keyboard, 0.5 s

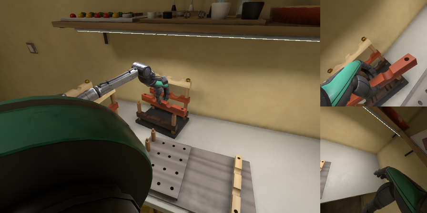R 429 193 93, 0 100 0, 82 0 57, 96, tips 15 -12 123, 21 106 124, 4 106 125, -13 107 122, -28 104 102. L 5 398 660, 2 100 2, -63 3 -77, 21, tips 15 -29 124, 24 -65 126, 6 -65 126, -10 -42 56, -22 -42 51. Base. Head 56 33. Camera 617, -1 55 84, 100 1 0

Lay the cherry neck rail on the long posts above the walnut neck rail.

L> a31 f16 w38 q6 x15
